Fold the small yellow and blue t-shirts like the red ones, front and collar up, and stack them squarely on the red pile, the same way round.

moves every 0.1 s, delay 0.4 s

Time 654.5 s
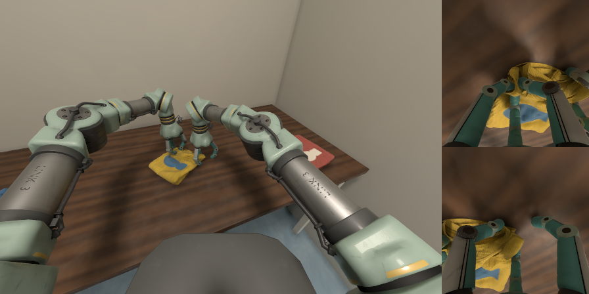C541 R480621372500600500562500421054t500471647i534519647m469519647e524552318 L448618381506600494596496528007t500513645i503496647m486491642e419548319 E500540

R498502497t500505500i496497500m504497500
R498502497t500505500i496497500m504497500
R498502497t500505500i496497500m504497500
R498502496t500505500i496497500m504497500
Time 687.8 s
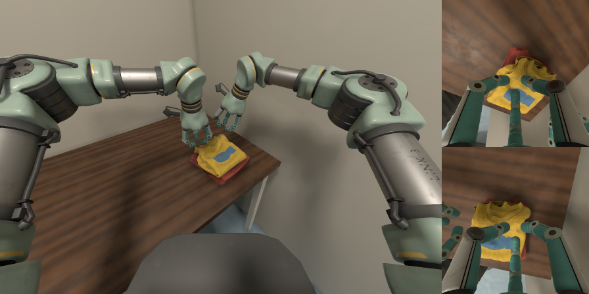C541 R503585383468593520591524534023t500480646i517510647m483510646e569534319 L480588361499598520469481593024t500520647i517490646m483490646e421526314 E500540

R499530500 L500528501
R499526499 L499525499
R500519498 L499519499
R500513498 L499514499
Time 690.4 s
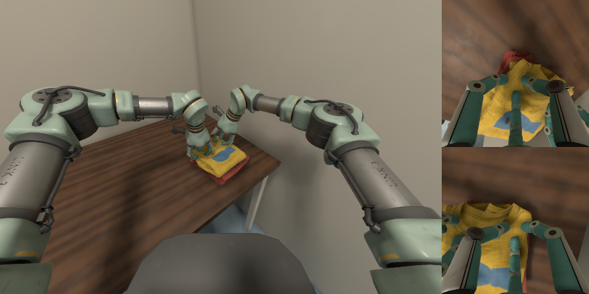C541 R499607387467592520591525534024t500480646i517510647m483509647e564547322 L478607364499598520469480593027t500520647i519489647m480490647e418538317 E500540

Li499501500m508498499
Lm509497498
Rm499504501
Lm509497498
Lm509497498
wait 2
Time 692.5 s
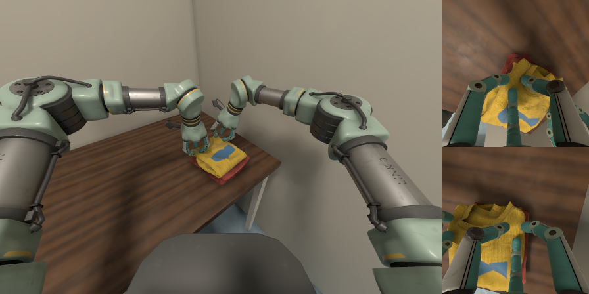C541 R500597385467592520591525534025t500480646i517510647m482512647e567540320 L475597361499598520469481593022t500520647i518490647m489488646e414530313 E500540

R512475483499505499500 L478477474500506500500
R511478485497510498500 L480481477500512500500
R511482485495515497500 L482485481500517501500
R511483486495516496500 L482486482500519501500
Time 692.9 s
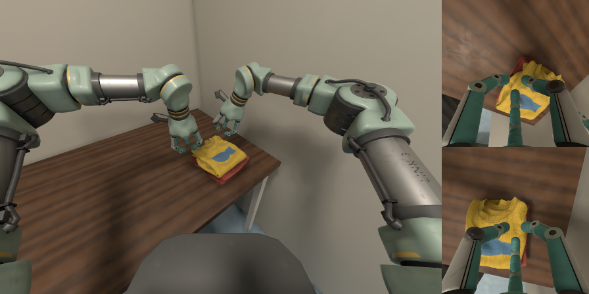C541 R503587381467592520591525534024t500480646i517510647m482511647e573533318 L468587352499598520469480593024t500520647i518490647m483490647e405524306 E500540

R512485485495517496500 L482488483501520501500
R513485484495517497500 L482487482501520501500
R514486483495517497500 L482488482501520501500
R515487483495517497500 L482489482501520501500
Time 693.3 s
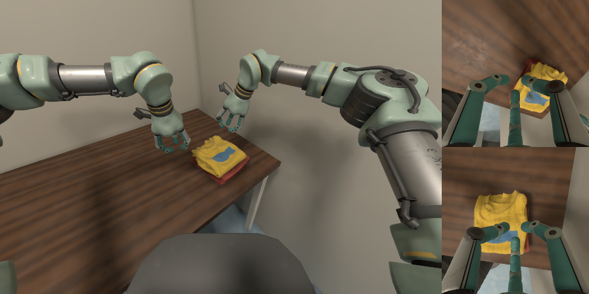C541 R507580376472594520595524522024t500480646i517510647m482511647e576527315 L461581344501598521482480596024t500520647i518490647m483490647e396521300 E500540

R515488484495515497500 L483492484501518501500
R513490486496513497500 L485493486500516500500
R510492488497510498500 L488495489500513500500
R508494491498508498500 L491496492500509500500
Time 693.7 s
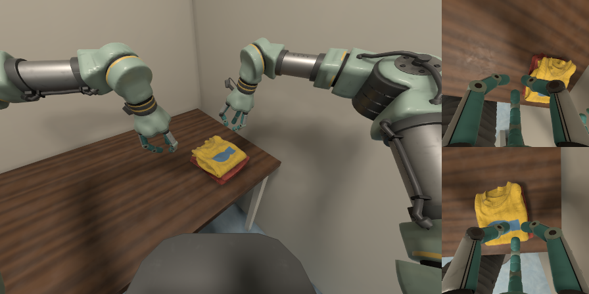C541 R511576372479596520598521503024t500480646i517510647m482510647e577523313 L455577339505598521503479598024t500520647i518490647m483490647e390520294 E500540

L496497495500505501500
R503498497 L499498497
hold
L501499499500500500500
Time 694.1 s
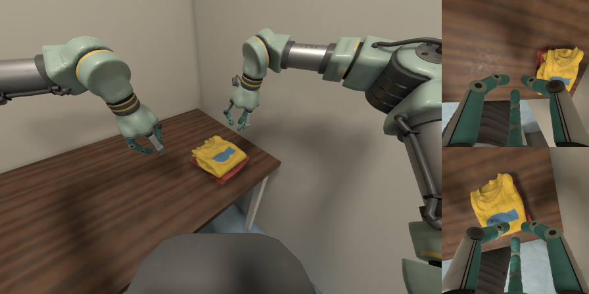C541 R516573367485597518597517485024t500480646i517510647m482510647e579518311 L449575334509597520524478595024t500520647i518490647m483490647e382521287 E500540

hold
hold
B500501502
B498504510
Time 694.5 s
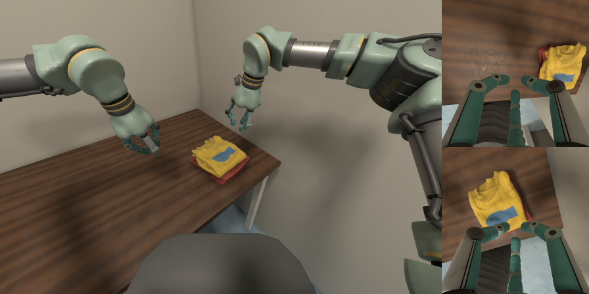C541 R517572366487598518597516482024t500480646i517510647m482510647e579517310 L448575334509598520527478594024t500520647i518490647m483490647e382521287 E500540

B495508523
B491512536
B488516547
B486520557
B485523565
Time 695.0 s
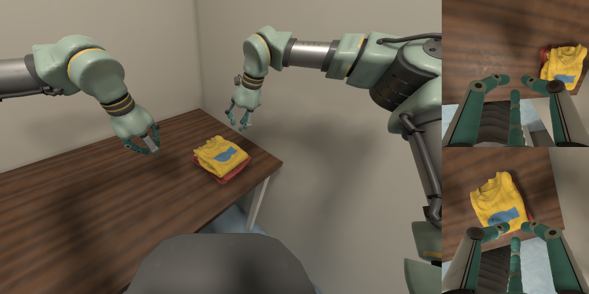C541 R517572366486598517597517482024t500480646i517510647m482511647e578517310 L448575333509598520527479594024t500520647i518490647m483490647e381521286 E500540

B483525571
B481526575
B481526577
B481526577
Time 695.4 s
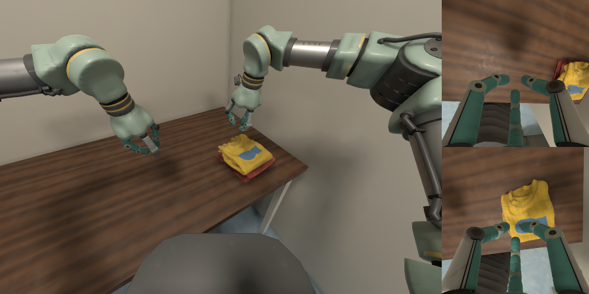C541 R517572366487598518597517482024t500480646i517510647m482510647e583517309 L448575333509598520527478594024t500520647i518490647m483490647e385521290 E500540

B482525575
B483523569
B485521562
B487519553
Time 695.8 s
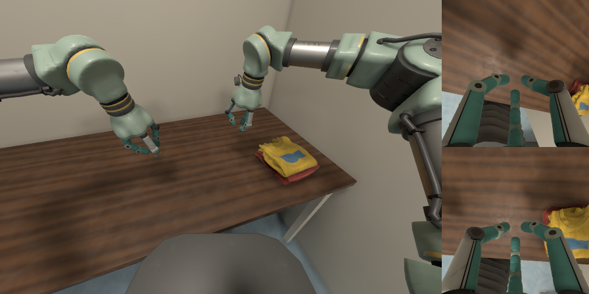C541 R517572366487598518597516482024t500480646i517510647m482510647e580517310 L448575333510598520527478594024t500520647i518490647m483490647e382521287 E500540

B490515543
B493511532
B496506519
B498503507
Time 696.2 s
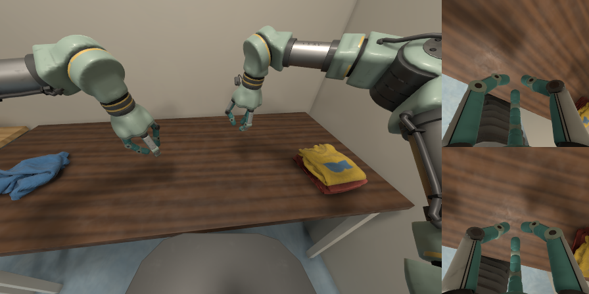C541 R517572366487598518597516482024t500480646i517510647m482510647e580517310 L449575334510597520527478594024t500520647i518490647m483490647e383521287 E500540

B500504500
B501509499
B501516500
B501523500
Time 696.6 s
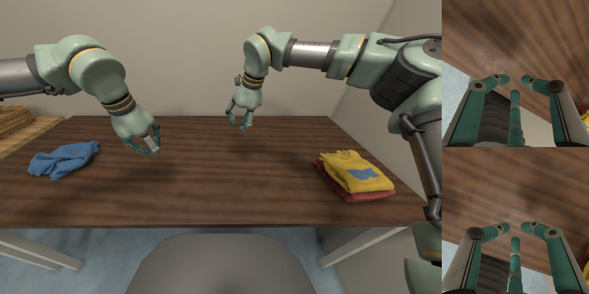C540 R518572366487598518597516482024t500480646i517510647m482510647e580517311 L449575334510597520527478594024t500520647i518490647m483490647e383521288 E500540

B501529500
B501534500
B502539500
B503544500
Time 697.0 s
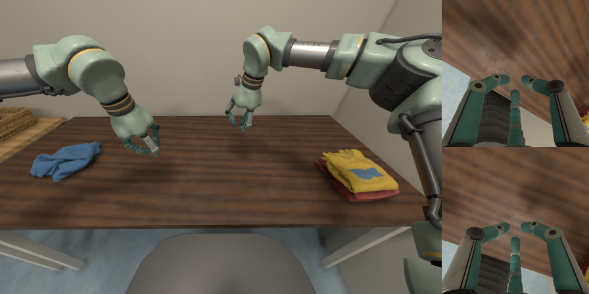C541 R517572366486598518597517482024t500480646i517510647m482510647e578517310 L448575334509598520527478594024t500520647i518490647m483490647e381521287 E500540

B503549500
B502554500
B502558500
B503561500
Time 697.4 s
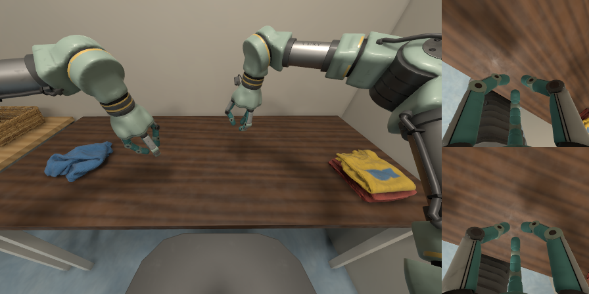C541 R517572366487597518597517482024t500480646i517510647m482510647e579517311 L448574334509598520527478594024t500520647i518490647m483490647e381521287 E500540

B503564500
B503566500
B503568500
B504569500
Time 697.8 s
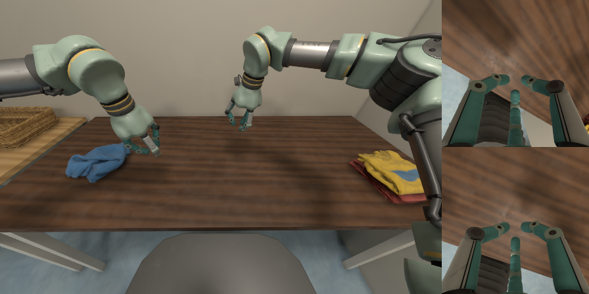C541 R517572366487598518597516482024t500480646i517510647m482510647e579517310 L448575334509598520527478594024t500520647i518490647m483490647e382521287 E500540

B504570500
B503570500
B503570500
B503569500
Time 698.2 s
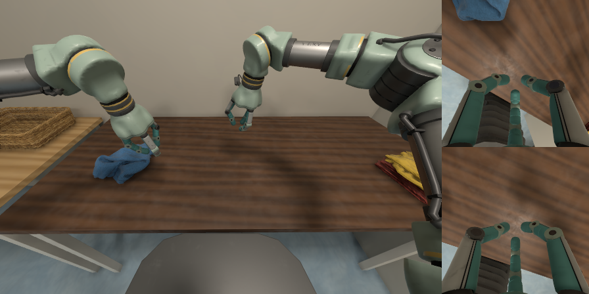C541 R517572366487598518597516482024t500480646i517510647m482510647e579517310 L448575334509598520527478594024t500520647i518490647m483490647e382521287 E500540

B503567500
B503565500
B503563500
B503560500
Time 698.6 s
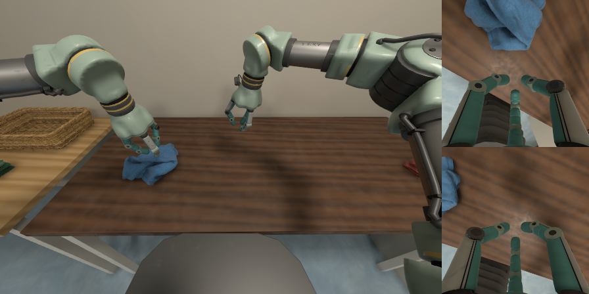C541 R517572366487598518597516482024t500480646i517510647m482510647e579517310 L448575334509598520527478594024t500520647i518490647m483490647e382521287 E500540

B503556500
B503552500
L502498499 B502548500
B502543500
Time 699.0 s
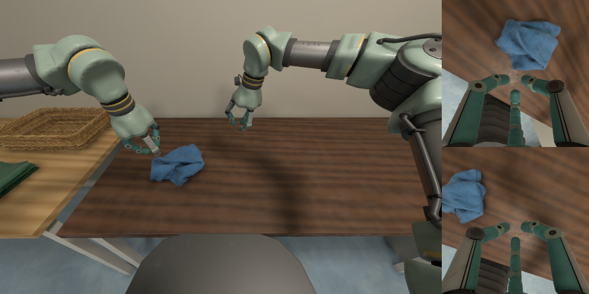C541 R517572366487598518597516482024t500480646i517510647m482510647e580517310 L448575334509598520527478594024t500520647i518490647m483490647e382521287 E500540

B502538500
B501532500
B501527500
B501521500
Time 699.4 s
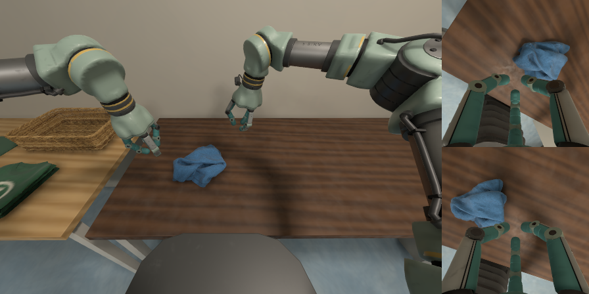C541 R517572366487598518597516482024t500480646i517510647m482510647e580517310 L449575334509598520527478594024t500520647i518490647m483490647e383521287 E500540

B501514500
R502499499 B500508500
hold
hold
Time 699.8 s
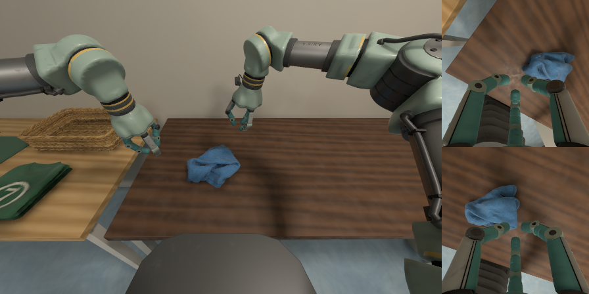C541 R518572366487598518597516482024t500480646i517510647m482510647e581517310 L449575334509598520527478594024t500520647i518490647m483490647e384521287 E500540

hold
hold
hold
hold
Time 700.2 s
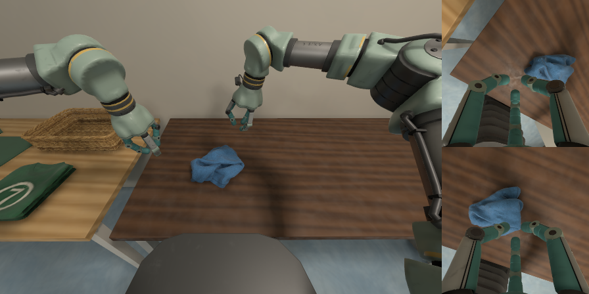C541 R518572366487598518597516482024t500480646i517510647m482510647e580517310 L449575334509598520527478594024t500520647i518490647m483490647e382521287 E500540

hold
hold
R499502494499503500500t500497500i502501500m498501500
R497506489498506500500t500495500i504503500m496502500
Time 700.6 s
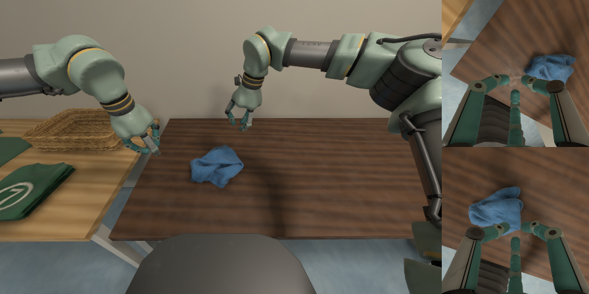C541 R517572366487598518597516482024t500480646i517510647m482510647e579517310 L448575334509598520527478594024t500520647i518490647m483490647e382521287 E500540

R493511482497511500500
R491515477496514500500
R489518473495517500500
R488521471495518499500i501500500
R487523471494519499500
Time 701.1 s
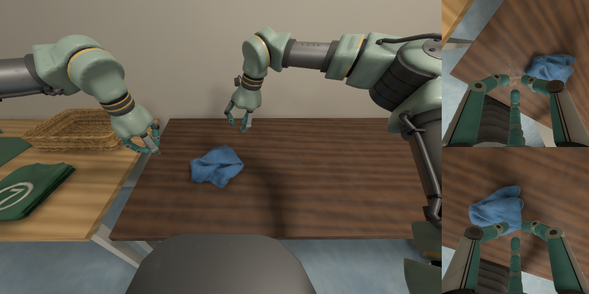C541 R516574364488598517596516478030t500477646i520511647m480512647e579518310 L448575334509598520527478594024t500520647i518490647m483490647e382521287 E500540

R487525472494518499500
R486529471494510500500
R486533470494501500500
R485537469495492500500
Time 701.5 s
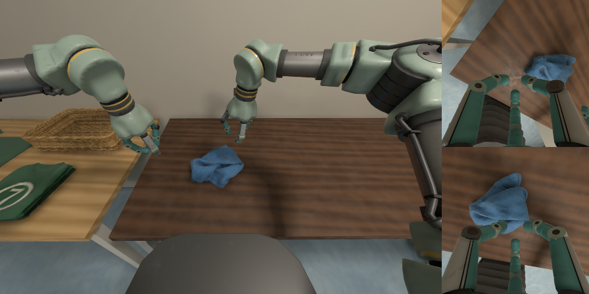C541 R512580355491599513590514458034t500475646i521513647m478512647e578519312 L448575334509598520527478594024t500520647i518490647m483490647e382521287 E500540

R485539470495488500500
R486537474495486500500
R489532478496488500500
R492525484497491500500
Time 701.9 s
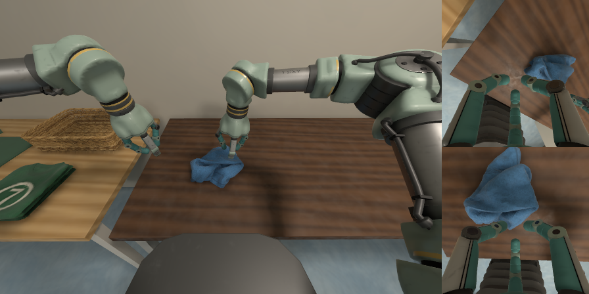C541 R507591345493600507585510449034t500475646i522512647m478513647e576525315 L448575334509598520527478594024t500520647i518490647m483490647e382521287 E500540

R495518488498494500500
R497510493499496500500
hold
hold
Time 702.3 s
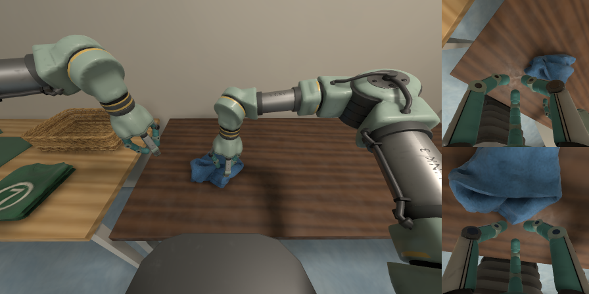C541 R503604337493600501592507461034t500475646i522512647m478513647e573532318 L448575334509598520527478594024t500520647i518490647m483490647e382521287 E500540

hold
hold
hold
hold
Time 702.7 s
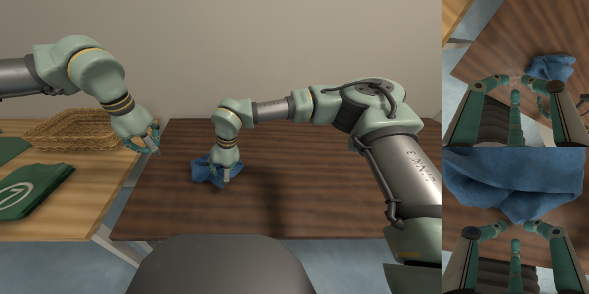C541 R501608335493600499594506466034t500475646i522512647m478513647e572534318 L448575334509598520527478594024t500520647i518490647m483490647e382521287 E500540

R502498500
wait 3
R500502499
R500506499500501499500
R500512499500501498500
R500516499500502497500
R500520499501502496500
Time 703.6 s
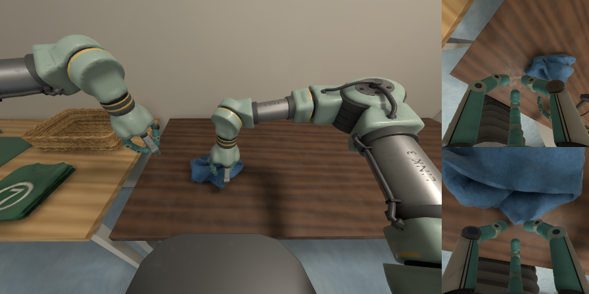C541 R502608335493600499594506465034t500475646i522512647m478513647e572534318 L448575334509598520527478594024t500520647i518490647m483490647e382521287 E500540

R500522498501502495500
R500520498501502496500
R500517499
R501513499
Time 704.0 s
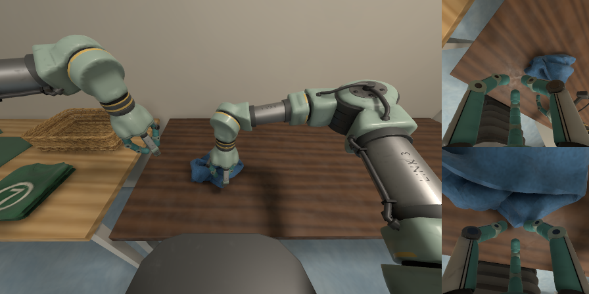C541 R501612335496600499593504464034t500475646i522512647m478513647e570536319 L448575334509598520527478594024t500520647i518490647m483490647e382521287 E500540

R501509499
R501504499
hold
Ri501501501
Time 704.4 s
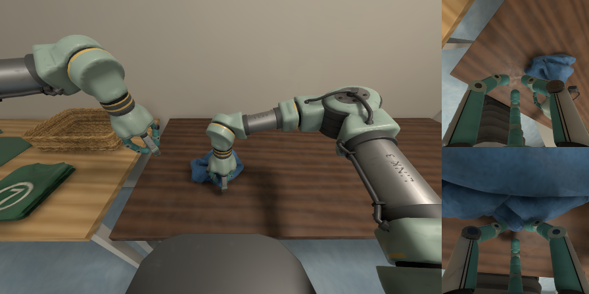C541 R501619335500600500592500462034t500475646i522512647m478513647e567540320 L448575334509598520527478594024t500520647i518490647m483490647e382521287 E500540

hold
hold
Rt500504500i498499501m505497499
R501502499m505497500
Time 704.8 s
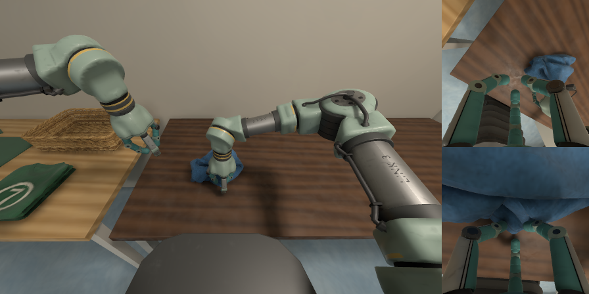C540 R501620335500600501592500462033t500475646i521512646m478513647e567540321 L448575334509598520527478594024t500520647i518490647m483490647e382521287 E500540

Rt500504500i498499501m505497500
Rt500504500i498499501m504497500
Rt500504500i498498501m505497500
Rt500504500i498499501m505497500
Rt500504500i498499501m505497500
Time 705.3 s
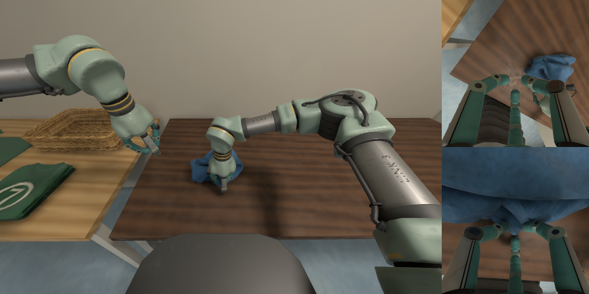C541 R501620335500600501592500462026t500479646i519511646m483510647e567540321 L448575334509598520527478594024t500520647i518490647m483490647e382521287 E500540

Rt500504500i498499501m505497500
Rt500505500i497499501m505497499
Rt500505500i501501501m505497499
Rt500505500i502501501m505497500
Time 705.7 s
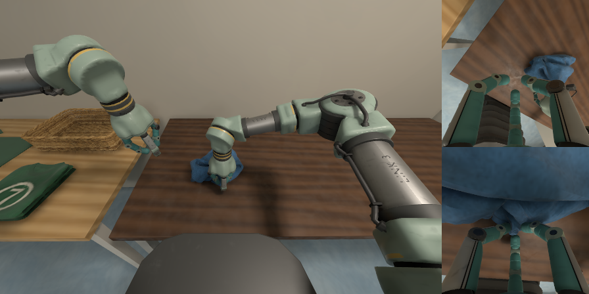C541 R501620336500600501592500462018t500483646i517510646m487507647e567540321 L448575334509598520527478594024t500520647i518490647m483490647e382521287 E500540

Rt500505500m505498500
Rt500506500m505497500
Rt500501499m506496499
Rt500508495i493496497m510493493
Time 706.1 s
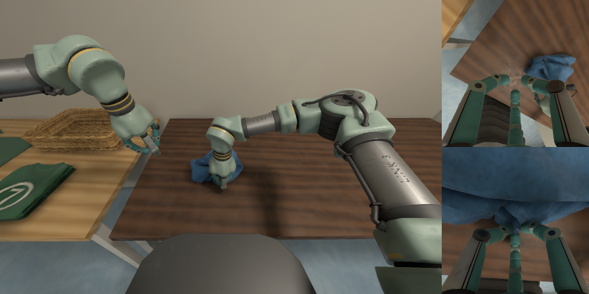C541 R501620336500600501592500462010t500488647i516509646m493504647e567540321 L448575334509598520527478594024t500520647i518490647m483490647e382521287 E500540

Rt500521488i478487487m524484480
Rt500531479i467481474m534478464
Rt500532476i468481472m537476459
Rm537476460
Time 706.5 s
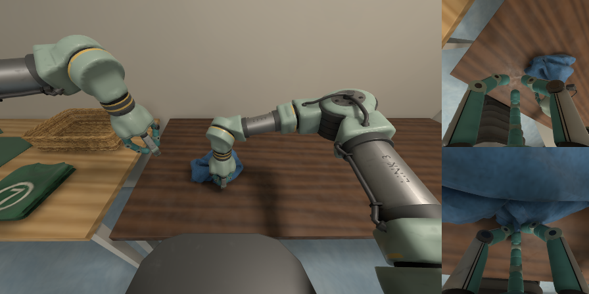C540 R501620336500600501592500462007t500490647i516509646m496504648e567540321 L448575334509598520527478594024t500520647i518490647m483490647e382521287 E500540

hold
R501501500t500531477i470482473
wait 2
R501501500
R501501501
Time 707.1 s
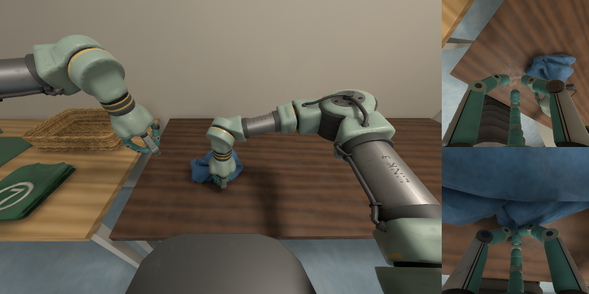C541 R501621335500600500592500462002t500492646i510506643m496505647e567540321 L448575334509598520527478594024t500520647i518490647m483490647e382521287 E500540

hold
hold
R501501500
R501501501
hold
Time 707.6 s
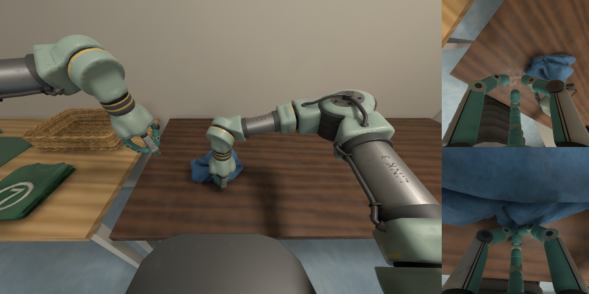C540 R501621336500600500592500462002t500492646i510506643m496505647e567540321 L448575334509598520527478594024t500520647i518490647m483490647e382521287 E500540

R501501501
hold
hold
R501501500
hold
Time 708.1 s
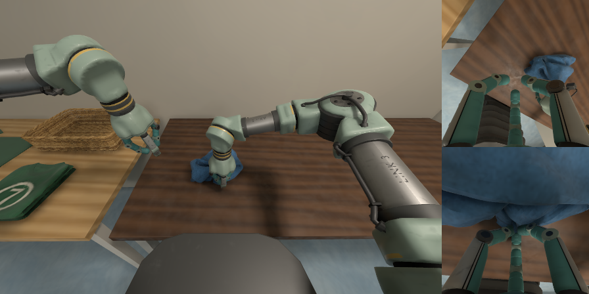C540 R501621336500600500592500462002t500492646i510506643m496505647e567540321 L448575334509598520527478594024t500520647i518490647m483490647e382521287 E500540

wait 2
R502493501501500501500
R502484502502500502500
R502471504504500503500
R502460504505499503500i470483474
R502451505505500503500
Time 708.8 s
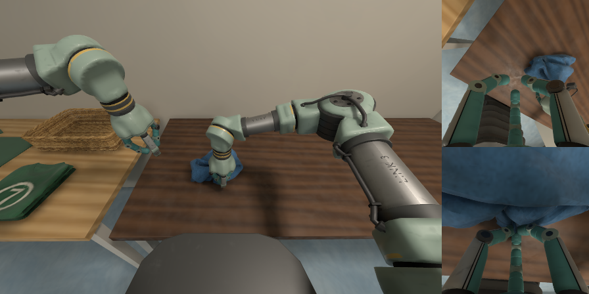C540 R501621337500600500592500462002t500492646i510506643m496505647e567540321 L448575334509598520527478594024t500520647i518490647m483490647e382521287 E500540

R502446505505500503500
R502445504505500504500
R502445504505500504500
R503444503506500504500
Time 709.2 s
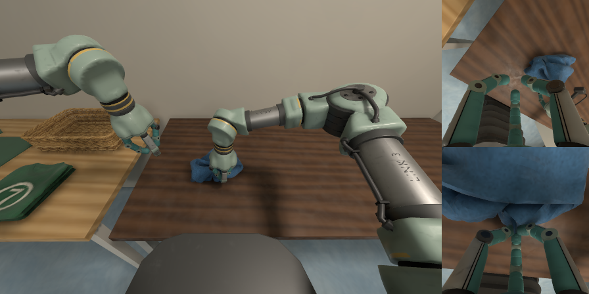C541 R501611338497600505593505462001t500492646i510505643m496505647e570533318 L448575334509598520527478594024t500520647i518490647m483490647e382521287 E500540

R502444503507499505500
R503444502509498506500
R503444501510498506500
R503444501511499507500
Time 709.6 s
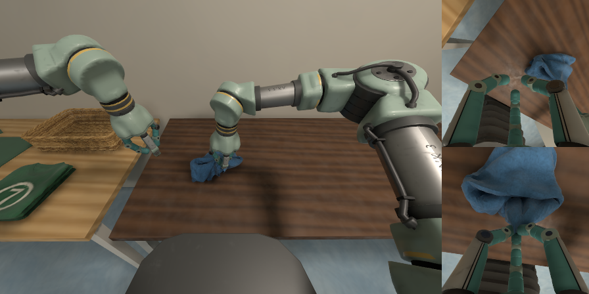C541 R502592340492599510592511463001t500492646i510505643m496505647e574522314 L448575334509598520527478594024t500520647i518490647m483490647e382521287 E500540

R503445501511499507500
R503445501511498507500
R503445501510498506500
R503444500510498506500
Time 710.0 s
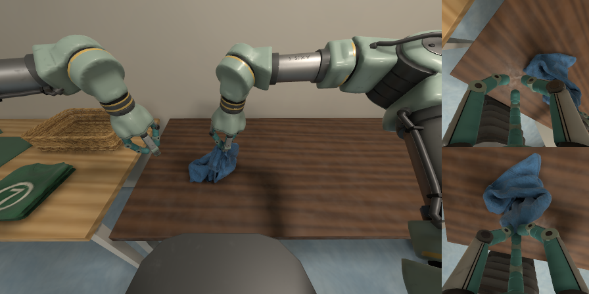C541 R502573342486597521592521466001t500492646i510505643m496504647e579513308 L448575334509598520527478594024t500520647i518490647m483490647e382521287 E500540

R503445500510498506500
R503445500510498507500
R503445499510498507500
R503444499510499507500
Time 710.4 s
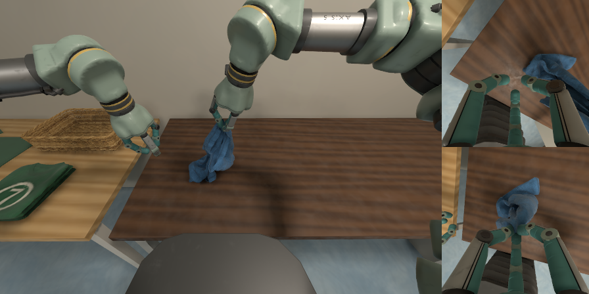C541 R502554343478592532590532471001t500492646i510505643m496504647e583506302 L448575334509598520527478594024t500520647i518490647m483490647e382521287 E500540

R503444498511499507500
R503445498511499507500
R503445497512499508500
R503445497512499508500
